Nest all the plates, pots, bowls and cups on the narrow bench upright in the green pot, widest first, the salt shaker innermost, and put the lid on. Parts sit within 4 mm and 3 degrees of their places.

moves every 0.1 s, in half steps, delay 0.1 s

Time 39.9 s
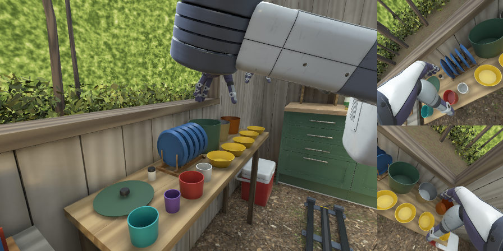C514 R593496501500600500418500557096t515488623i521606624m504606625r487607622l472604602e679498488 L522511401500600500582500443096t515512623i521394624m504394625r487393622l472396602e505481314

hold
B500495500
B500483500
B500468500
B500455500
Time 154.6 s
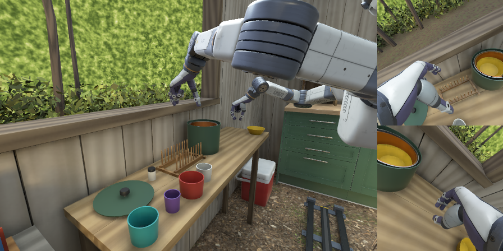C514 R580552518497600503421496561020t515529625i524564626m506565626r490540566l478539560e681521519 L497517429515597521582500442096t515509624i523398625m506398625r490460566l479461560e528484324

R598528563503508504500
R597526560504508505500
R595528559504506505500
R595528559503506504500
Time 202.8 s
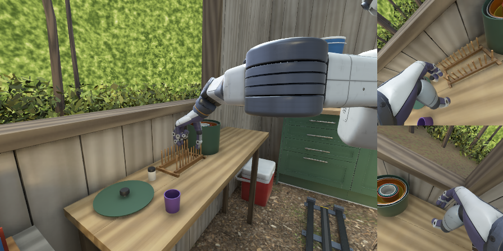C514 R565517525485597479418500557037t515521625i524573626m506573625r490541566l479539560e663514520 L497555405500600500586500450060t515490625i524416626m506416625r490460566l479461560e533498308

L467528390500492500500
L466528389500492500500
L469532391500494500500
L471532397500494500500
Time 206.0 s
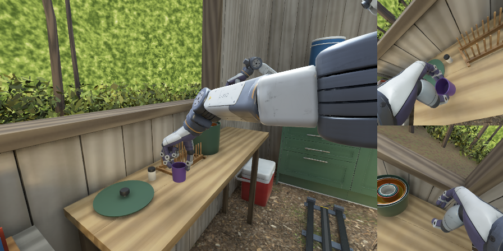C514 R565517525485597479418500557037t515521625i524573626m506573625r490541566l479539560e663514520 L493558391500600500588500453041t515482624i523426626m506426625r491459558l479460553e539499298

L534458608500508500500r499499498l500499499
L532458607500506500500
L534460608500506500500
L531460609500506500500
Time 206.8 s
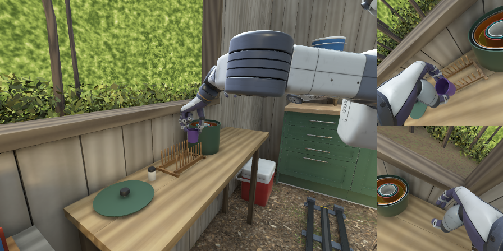C514 R565517525485597479418500557037t515521625i524573626m506573625r490541566l479539560e663514520 L505541435500600499583500445041t515482624i523426626m506426625r490458556l478459552e525491335

L532458607502508501500
L534458608502508501500e507476603
L534458608500506500500e514474602
L534464608500506500500e521478606
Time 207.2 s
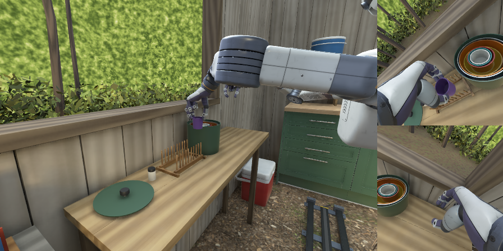C514 R565517525485597479418500557037t515521625i524573626m506573625r490541566l479539560e663514520 L511533455500600500581500441041t515482624i523426626m506426625r490458556l478459552e526487357

L532476607500506500500e526490604
L530490606502508501500e531496600
L530506602502508501500e535506597
L526518584e532510576
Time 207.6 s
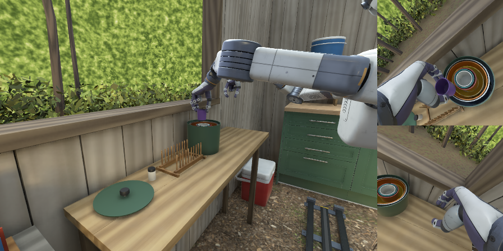C514 R565517525485597479418500557037t515521625i524573626m506573625r490541566l479539560e663514520 L518531479500600499577499436041t515482624i523426626m506426625r490458556l478459552e532485377

L518520559502502501500
L509514534502502501500
hold
hold
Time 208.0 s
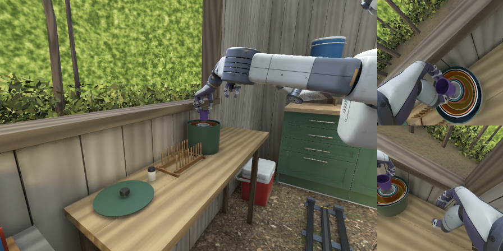C514 R565517525485597479418500557037t515521625i524573626m506573625r490541566l479539560e663514520 L519534485500600500577500436041t515482624i523426626m506426625r490458556l478459552e536487386

hold
hold
L499506502
L499512502
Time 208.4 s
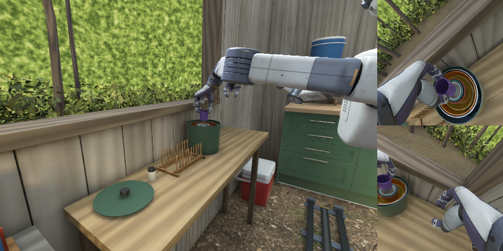C514 R565517525485597479418500557037t515521625i524573626m506573625r490541566l479539560e663514520 L519534485500600500577500436041t515482624i523426626m506426625r490458556l478459552e535488385

L499528502
L499542502
L499552502
L500552500
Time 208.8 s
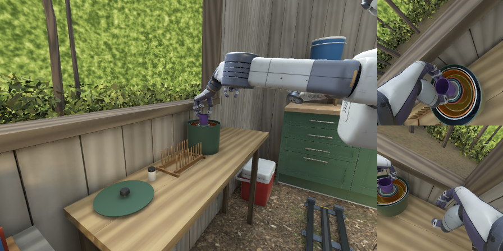C514 R565517525485597479418500557037t515521625i524573626m506573625r490541566l479539560e663514520 L519541486500600500577500436041t515482624i523426626m506426625r490458556l478459552e535492386

L500544500
L500534500t500489498i500506499m500505499r500499500l500500499
L500520500t500496500i500502500m500502500l500500499
L500510500t500501500i500499500m500499500r500501500l500500501
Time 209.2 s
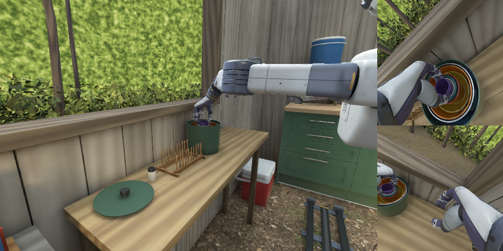C514 R565517525485597479418500557037t515521625i524573626m506573625r490541566l479539560e663514520 L519549486500600500577500436042t515483625i524426626m506426625r490458556l478459551e535496386

Lt500503500i500497500m500497500r500501500l500500501
L500498500t500505500i500495500m500495500
L500480500t500506500i500493500m500493500r500501502l501501503e501482498
L500464500t500503500i500495500m500495500r500501506l500501503
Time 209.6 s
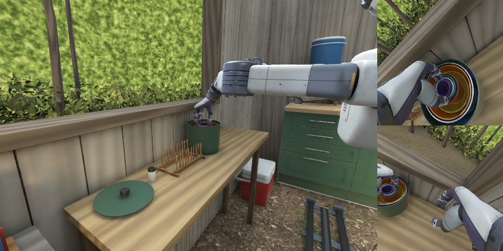C514 R565517525485597479418500557037t515521625i524573626m506573625r490541566l479539560e663514520 L519548486500600500577500436053t515488625i524420626m506420625r490459557l478459552e535495386

L500464500l500500504
L503476499t500499500l500500503
L500486500r500500502
Lr500500502l500500502
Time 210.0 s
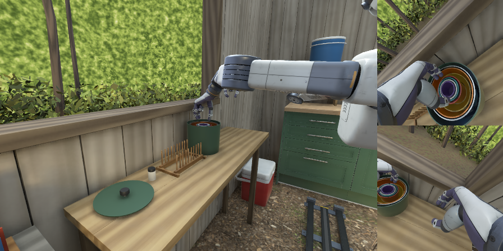C514 R565517525485597479418500557037t515521625i524573626m506573625r490541566l479539560e663514520 L519542486500600500577500436056t515488625i524418626m506418625r490460563l478460557e535492386

Lr500500502
Lr500500502l501500501
Lr500500502
Lt500501500i500499500m500501500
Lt500506501i498493501m499512495
Lt500514500i495485500m499530480
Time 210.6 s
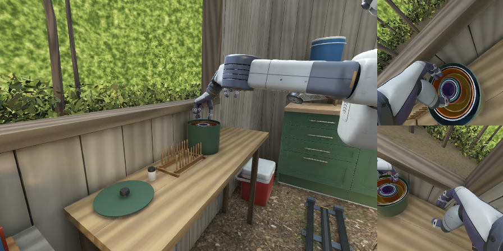C514 R565517525485597479418500557037t515521625i524573626m506573625r490541566l479539560e663514520 L519542486500600500577500436057t515490625i523416626m506422624r490460566l479460558e535492386

Lt500519499i494481499m499534462l500501501
Lt500517498i494484497m500523458
Li498492498
Lt500504499i497498499m501503491
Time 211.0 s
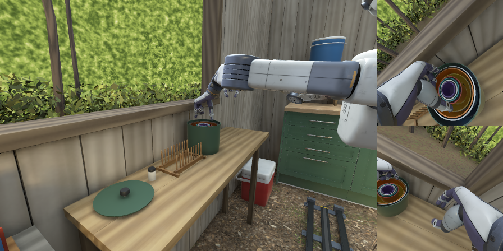C514 R565517525485597479418500557037t515521625i524573626m506573625r490541566l479539560e663514520 L519542486500600500577500436069t515510624i517396625m505456582r490460566l478460559e535492386

Lm501500496
hold
L497498494t500489501i500511501
L488494485
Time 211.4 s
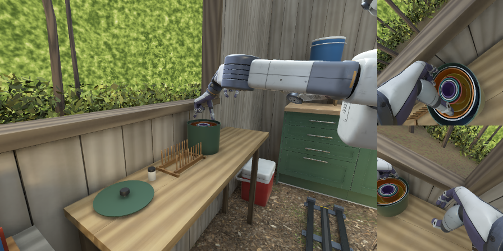C514 R565517525485597479418500557037t515521625i524573626m506573625r490541566l479539560e663514520 L519542486500600500577500436071t515511623i515395624m506456575r490460566l478461559e535492386

L473490465t500488500i500513499
L457486444500498500500t500491496i500513489
L444492425t500489490i501514483e468492427
L436502415498498499500t501488483i501510485e469500418
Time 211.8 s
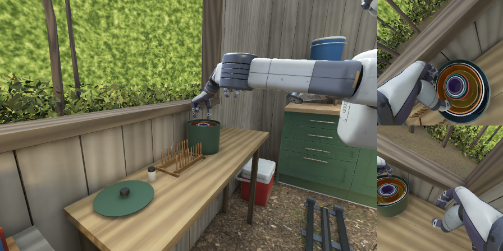C514 R565517525485597479418500557037t515521625i524573626m506573625r490541566l479539560e663514520 L512540475499600500577501436040t515493620i516419615m507456575r490460566l478461559e530491375

L434514411498498499500t501490486e472504415
L436520412501496498500t500493492i500503498e476514417
L436522412i501503500e480514417
L434524411500498500500i500501500e486512420
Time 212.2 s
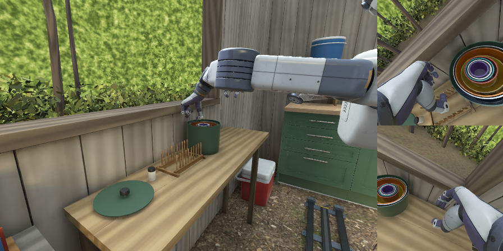C514 R565517525485597479418500557037t515521625i524573626m506573625r490541566l479539560e663514520 L498543457500600500578500438027t516482607i516425607m507456575r490460566l478461559e525493358

L434524411500498500500t500496499i500502499m500500499r500500499
L436522412500496500500t501498500i500501500r500500501
L436522412t500498500i500503500r500500499
L434524411498498499500t501496499i501505499m500500497r500500497l501500498e501510433
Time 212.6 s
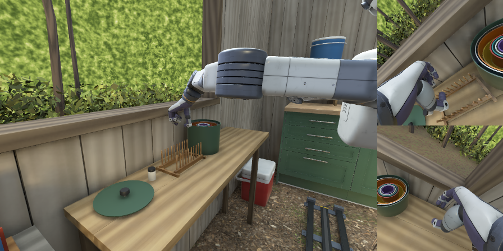C514 R565517525485597479418500557037t515521625i524573626m506573625r490541566l479539560e663514520 L485548439500600500579500439023t516479606i517427607m507456574r490460566l478461559e524496342

L435526414498498499500t500501500i500501500m500500501r500500499l501500500e504510437
L437530417500496500500t500501500i500498501r500500501e506514442
L442540422e504518450
L444552425e507520456
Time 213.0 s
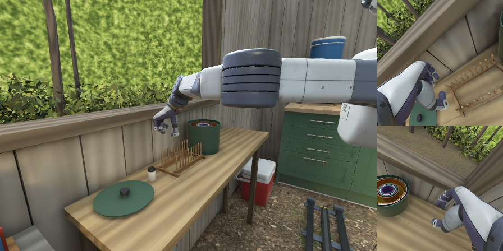C514 R565517525485597479418500557037t515521625i524573626m506573625r490541566l479539560e663514520 L474553423500600500581500441022t516479606i517428607m507456574r490460565l479461559e526499330

L450562435500498500500
L459570445500496500500
L468562458
L479548471
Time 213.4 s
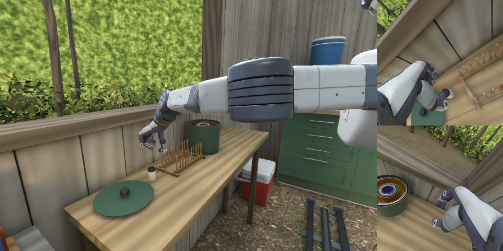C514 R565517525485597479418500557037t515521625i524573626m506573625r490541566l479539560e663514520 L464567409501600500582500442023t516479606i517427608m507456575r490460566l479461559e527504325

L488526485
L497512494
hold
hold
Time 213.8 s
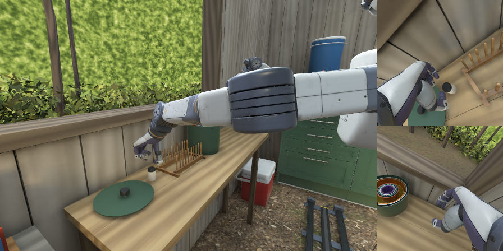C514 R565517525485597479418500557037t515521625i524573626m506573625r490541566l479539560e663514520 L463571407500600500582500442023t516479606i517427608m507456575r490460566l479461559e527506325

L500504500
L500510500
L500520500
L500526500
L500530500
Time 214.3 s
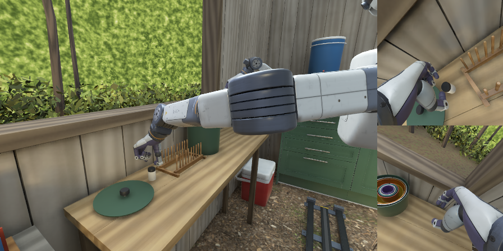C514 R565517525485597479418500557037t515521625i524573626m506573625r490541566l479539560e663514520 L463574407500600500582500442023t516479606i517427608m507456575r490460566l479461559e527507325

L500530500t501495500i500505500
L500520500
L500512500i501505500
Lt500498500i500505500
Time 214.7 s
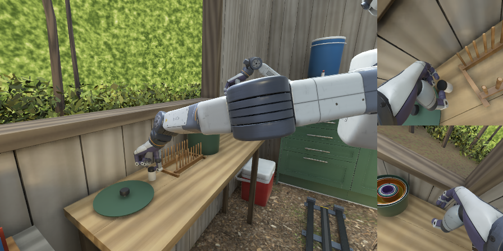C514 R565517525485597479418500557037t515521625i524573626m506573625r490541566l479539560e663514520 L463579407500600500582500442017t517475606i517431608m507456575r490460566l479461559e527509326

Li501505500
Lt500498500i500502500
Lt500500499i500501499m500500499
Lt500498499i500503498m500500497r500500497l500500498
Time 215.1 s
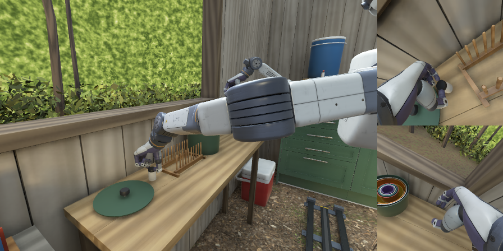C514 R565517525485597479418500557037t515521625i524573626m506573625r490541566l479539560e663514520 L463579407500600500582500442014t517474606i517434608m507456574r490460566l479461559e527509326

hold
Lt501497499i501504499m500500497r500500497l500500497
Lm500500497r500500497
Lt500497499i501505499m500500497l501499498
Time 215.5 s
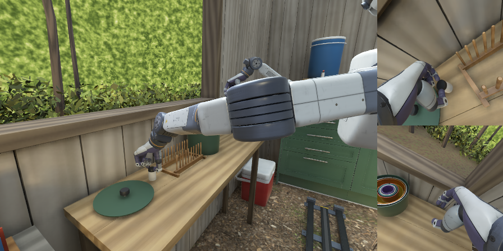C514 R565517525485597479418500557037t515521625i524573626m506573625r490541566l479539560e663514520 L463579407500600500582500442013t518473606i518434608m507456570r490460562l479460556e527509326

L500496500m500500497r500500497l501499498
L500484500m500500497l500499498
L500458500e499478493
L500426500m500500497r500499498l500499498e497464492
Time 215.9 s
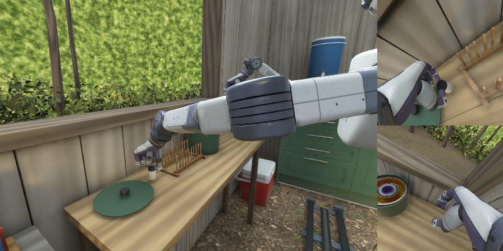C514 R564517525485597479418500557037t515521625i524573626m506573625r490541566l479539560e663514520 L463573407500600500582500442013t518473607i518435608m507456567r490460559l479459554e527507326

L505406507
L512400515500502500500
L524410531r500499499
L534424547500504500500
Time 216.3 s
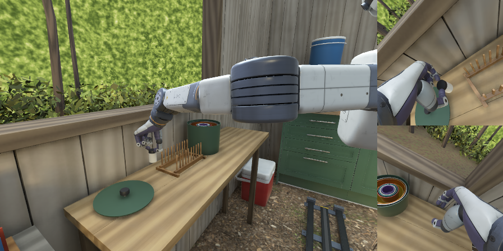C514 R565517525485597479418499557037t515521625i524573626m506573625r490541566l479539560e662515520 L465556410500600500581500442013t518473607i518435608m507456565r490459558l479458552e527500324

L547440565
L559452581e493474544
L566460589498502499500e493472557
L568462590e494472563
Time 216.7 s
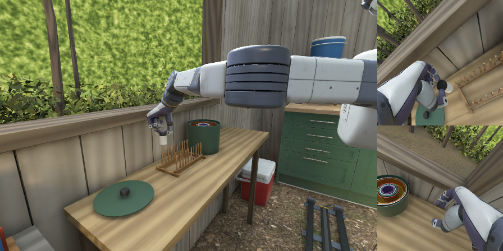C514 R565517525485597479418500557037t515521625i524573626m506573625r490541566l479539560e663514520 L476545426500600500580500440013t518473607i518435608m507456565r490458557l479458552e525495333

L568466590500504500500
L567464592
L569466593
L567468592500502500500e506478578
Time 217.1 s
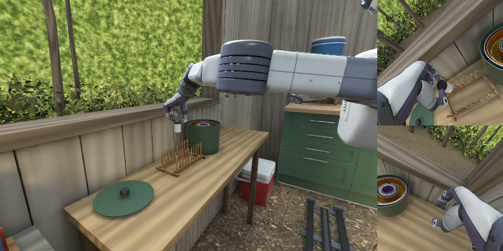C514 R565517525485597479418500557037t515521625i524573626m506573625r490541566l479539560e663514520 L491538447500600500579500439013t518473607i518435608m507456565r490458557l479458552e525491347

L570474591e511476583
L568482590500504500500e514482584
L569492593
L567500592500502500500
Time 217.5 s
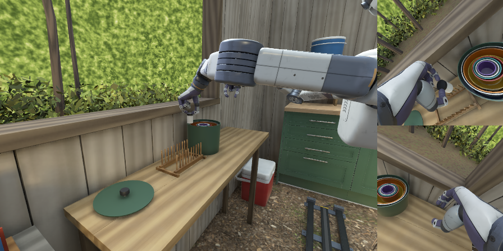C514 R565517525485597479418500557037t515521625i524573626m506573625r490541566l479539560e663514520 L505534466500600500578500437013t518473607i518435608m507456565r490458557l479458552e527488364

L570508591500502500500
L566514589e533502583
L557516573500502500500e532502573
L540514553e525504552
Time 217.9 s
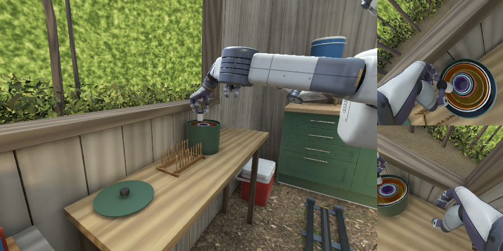C514 R565517526485597479418500557037t515521625i524573626m506573625r490541566l479539560e663514520 L517537483500600499577499436013t518473607i518435608m507456565r490458557l479458552e533488381

L521508529
L508504511
hold
hold
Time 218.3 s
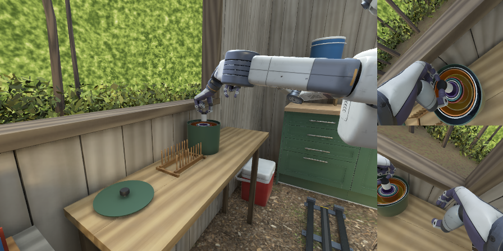C514 R565517525485597479418500557037t515521625i524573626m506573625r490541566l479539560e663514520 L519538485500600500577500436013t518473607i518435608m507456565r490458557l479458552e535489385

hold
L498504499
L498512499
L498530499
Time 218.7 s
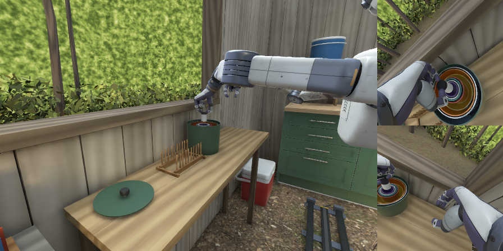C514 R565517525485597479418500557037t515521625i524573626m506573625r490541566l479539560e663514520 L519539485500600500577500436013t518473607i518435608m507456565r490458557l479458552e535490385

L498544499
L500554500
L500552500
L500542500
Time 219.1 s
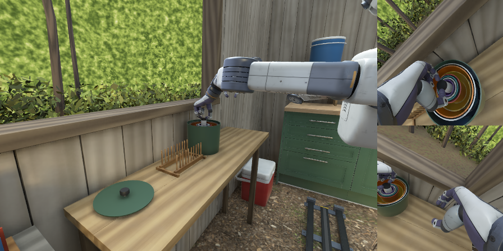C514 R565517525485597479418500557037t515521625i524573626m506573625r490541566l479539560e663514520 L519549485500600500577500436013t518473607i518435608m507456565r490458557l479458552e535495385

L500530500
L500520500
L500512500t500498499i500503499e501496498
Lt500499500i500501500e501494503
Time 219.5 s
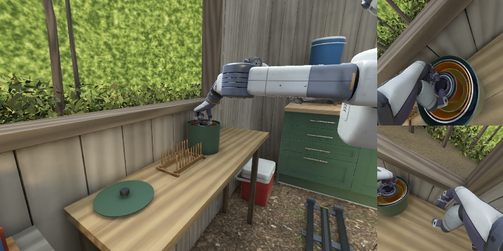C514 R565517525485597479418500557037t515521625i524573626m506573625r490541566l479539560e663514520 L519553485500600500577500436013t518473607i517435608m507456565r490458557l479458552e535497386

Lt500501500i500499500
Lt500504501i500497500
Lt500504500i500494500m500500501r500500501l500500501
Lm500500503r500500502
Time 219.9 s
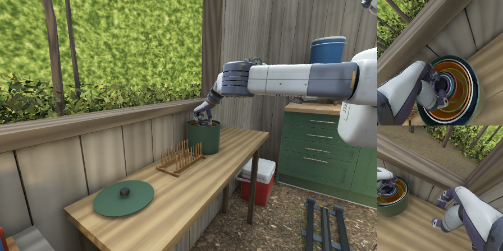C514 R565517525485597479418500557037t515521625i524573626m506573625r490541566l479539560e663514520 L519553485500600500577500436017t517476607i518432608m507456565r490458558l479458552e535497386

Li499497500l500501502
Lr500501501
L500500500
L500492500i500499500
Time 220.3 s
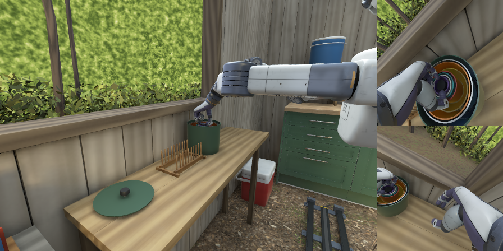C514 R565517525485597479418500557037t515521625i524573626m506573625r490541566l479539560e663514520 L519553485500600500577500436020t518477607i517429608m507456567r490459559l478459554e535497386

L500482500
L500464500m500501502r500500502l500500501
L500452500i500501500m500501504r500500504l501501503
L500454500m500500505r500500504l501501504
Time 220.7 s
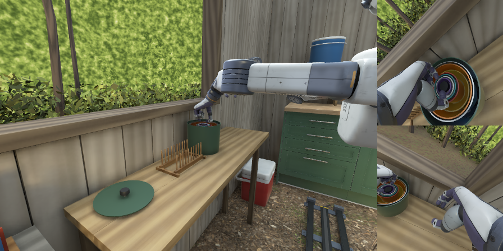C514 R565517525485597479418500557037t515521625i524573626m506573625r490541566l479539560e663514520 L519547485500600500577500436020t518477607i517429608m507457570r491459561l478460555e535494385

L500468500r500500504l501501503
Lm500500503l500500502
L500496500
Ll500500501
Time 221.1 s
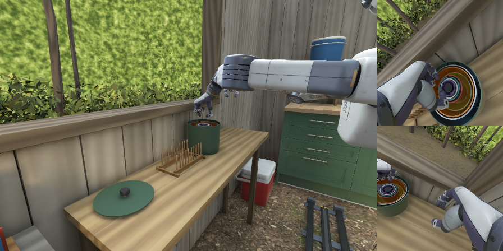C514 R565517525485597479418500557037t515521625i524573626m506573625r490541566l479539560e663514520 L519543485500600500577500436019t518477607i517430608m507457574r491459565l479461559e535492385

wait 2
Li500499502m500500501
Lt500505508i500492510m499499511
Lt502517516i501479517m498490532
Lt499528515i505471513m499462546
Lt499528507i506479505m501441536
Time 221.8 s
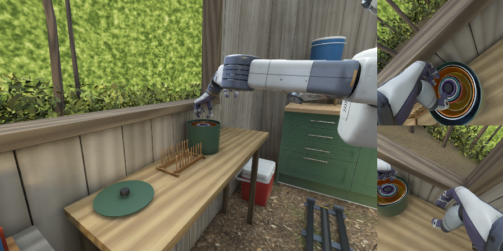C514 R565517525485597479418500557037t515521625i524573626m506573625r490541566l479539560e663514520 L519543485500600500577500436041t519488620i517413624m505453599r491459565l479461559e535492385

Lt497517501i505491500m502456517
Li503495499m501475501
Lt498503499m500489499
hold
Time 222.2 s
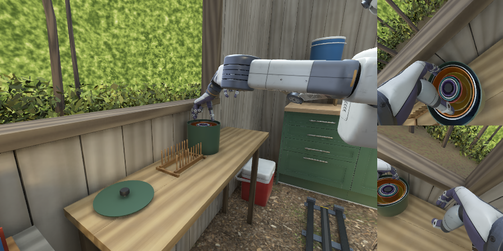C514 R565517525485597479418500557037t515521625i524573626m506573625r490541566l479539560e663514520 L519543485500600500577500436096t516511623i523395625m506399625r491459565l479461559e535492385

L498500499t500495501i500504501m500505500
L493498492t500484501i500512501m500513500
L484494478t500484501i500513500m500513500
L468490454t500488500i500511500m500513500e479490455
